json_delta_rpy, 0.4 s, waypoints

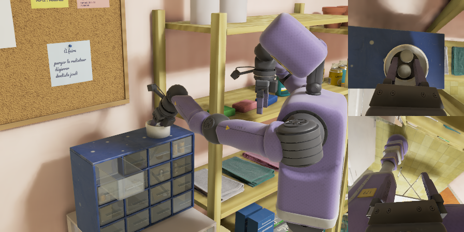R 184 -197 421, 0 0 -100, 0 -100 0, 68. L 526 -124 336, 57 -33 -75, -50 -87 0, 34. Camera -44 994 779, 39 -87 -31, -91 -41 -1

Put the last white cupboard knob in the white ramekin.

{"right": {"position": {"x": -0.5, "y": -0.1, "z": 0.1}}, "left": {"position": {"x": -5.5, "y": 2.4, "z": 43.4}, "rotation": {"roll": 0.0, "pitch": -0.1, "yaw": 0.0}}}
